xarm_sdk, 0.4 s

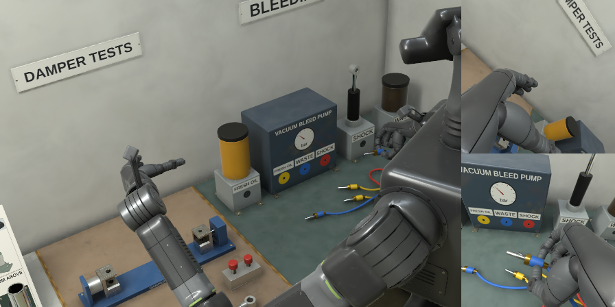R 326 -427 168, 33 37 -87, 80 -60 4, 2, tips 18 35 106, 18 59 107, 6 45 62, -10 43 56, -22 42 50. L 587 141 387, 14 -97 -17, -96 -18 21, 96, tips 15 12 123, 21 -106 124, 4 -106 125, -13 -107 122, -28 -104 102. Base. Camera -274 889 1124, 55 -63 -54, -79 -61 -8
right.set_servo_cartesian([326.5, -426.7, 167.7, 177.4, -29.5, 54.0])
right.set_gripper_position(16)
right.move_thumb(18.5, 34.9, 105.8)
right.move_index(18.4, 58.5, 107.3)
right.move_middle(6.3, 44.8, 62.5)
right.move_ring(-10.1, 43.5, 55.6)
right.move_little(-22.0, 41.8, 50.5)
left.set_servo_cartesian([587.4, 140.6, 387.3, 129.8, -74.3, -30.5])
left.set_gripper_position(850)
left.move_thumb(15.0, 12.0, 123.1)
left.move_index(21.1, -105.6, 124.2)
left.move_middle(4.0, -106.2, 125.3)
left.move_ring(-12.6, -106.9, 121.5)
left.move_little(-28.1, -104.4, 102.2)
base.move(0.0, 0.0, 0.0)

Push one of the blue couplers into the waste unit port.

right.set_servo_cartesian([307.6, -529.7, 175.5, 178.3, -28.8, 30.8])
right.set_gripper_position(0)
right.move_thumb(21.4, 62.1, 84.9)
right.move_index(24.4, 32.0, 87.1)
right.move_middle(6.3, 44.8, 62.4)
right.move_ring(-10.2, 43.7, 55.5)
right.move_little(-21.3, 41.0, 51.0)
left.set_servo_cartesian([587.5, 140.5, 387.3, 129.9, -74.3, -30.6])
